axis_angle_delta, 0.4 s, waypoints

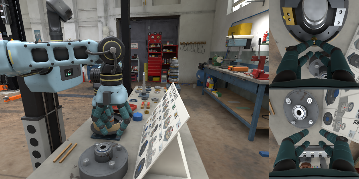R 465 -378 1041, 0 0 -100, 100 -1 0, 27, tips 19 -21 131, 19 22 131, -19 21 131, -19 -21 131. L 342 -153 940, 0 1 -100, 100 0 0, 3, tips 19 10 131, 19 -9 131, -19 -10 131, -19 10 131. Base. Camera 584 -749 1258, -15 96 -25, 99 15 -1

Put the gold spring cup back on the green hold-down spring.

right position: 0.1 0.0 0.1; rotation: -0.99 0.14 0.00 0.1; gripper: 2.7; thumb: 0.0 0.0 0.0; index: 0.0 0.0 0.0; middle: 0.0 0.0 0.0; ring: 0.0 0.1 0.0
left position: 0.0 0.0 0.5; rotation: -0.99 0.10 0.09 0.6; gripper: 2.5; thumb: -0.1 1.0 0.0; index: 0.0 -1.1 0.0; middle: 0.0 -0.8 0.0; ring: 0.0 0.9 0.0
base: 0.0 0.0 0.0
